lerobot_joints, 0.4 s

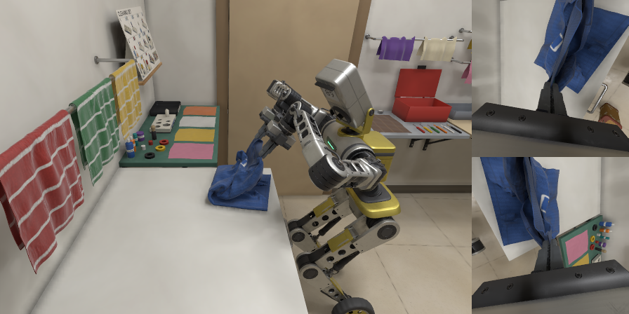R joints 119 24 -80 113 87 -100 -1, 412 -43 993, 58 -1 -81, 81 -1 58, 3. L joints 114 38 -75 120 86 -100 -10, 414 111 993, 59 -1 -81, -81 2 -59, 3. Torso joints 220. Base. Camera 581 1110 1526, -6 -88 -48, -100 5 2
{"right_j1.pos": 118.9, "right_j2.pos": 23.8, "right_j3.pos": -80.3, "right_j4.pos": 113.2, "right_j5.pos": 86.8, "right_j6.pos": -99.5, "right_j7.pos": -0.7, "right_grip.pos": 2, "left_j1.pos": 114.4, "left_j2.pos": 38.0, "left_j3.pos": -75.1, "left_j4.pos": 120.5, "left_j5.pos": 86.2, "left_j6.pos": -100.5, "left_j7.pos": -10.0, "left_grip.pos": 3, "t1.pos": 219.5, "forward.pos": 0.0, "left.pos": 0.0, "turn_left.pos": 0.0}

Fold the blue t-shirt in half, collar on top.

{"right_j1.pos": 122.6, "right_j2.pos": 23.5, "right_j3.pos": -79.4, "right_j4.pos": 108.2, "right_j5.pos": 81.7, "right_j6.pos": -99.8, "right_j7.pos": -6.4, "right_grip.pos": 0, "left_j1.pos": 117.7, "left_j2.pos": 36.3, "left_j3.pos": -73.8, "left_j4.pos": 114.8, "left_j5.pos": 80.6, "left_j6.pos": -100.1, "left_j7.pos": -15.1, "left_grip.pos": 0, "t1.pos": 219.5, "forward.pos": 0.1, "left.pos": 0.0, "turn_left.pos": 0.0}
